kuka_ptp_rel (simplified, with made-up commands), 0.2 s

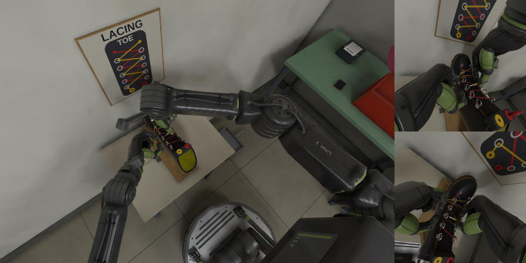R joints 93 -3 -88 49 74 -100 57, 556 -1 189, -46 -15 -87, 87 -24 -42, 0, tips 15 38 124, 16 55 125, 6 44 69, -10 41 61, -21 40 55. L joints 51 42 -56 98 70 -35 63, 553 47 163, -4 -85 -53, -100 2 4, 5, tips 18 -32 106, 18 -62 108, 6 -44 74, -10 -40 66, -21 -39 59. Torso joints 233. Base. Camera 314 154 800, 27 -34 -90, -62 -78 11

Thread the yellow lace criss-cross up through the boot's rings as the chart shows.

R: PTP_REL {A1 -0.15, A2 0.50, A3 0.50, A4 0.83, A5 0.15, A6 0.49, A7 0.50}
L: GRIP(5.6)
